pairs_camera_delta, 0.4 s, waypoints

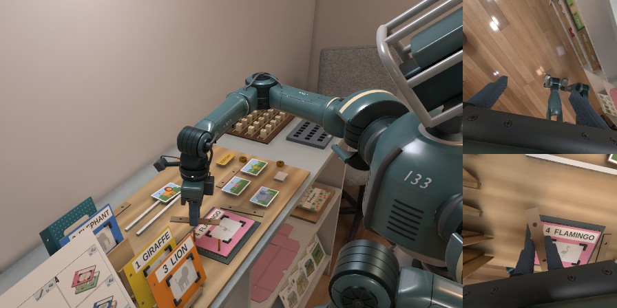R -88 154 1218, -3 87 49, 8 -49 87, 19. L 128 306 607, -2 87 49, -28 -48 83, 110. Base. Camera 827, 2 -87 -49

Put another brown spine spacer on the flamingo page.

R: position x=+28 y=+21 z=-16 rotation rx=-0.6 ry=+19.6 rz=+10.7 grip=-19 | L: position x=+0 y=-1 z=+0 | base forward=+0 left=+0 turn_left=+0.0
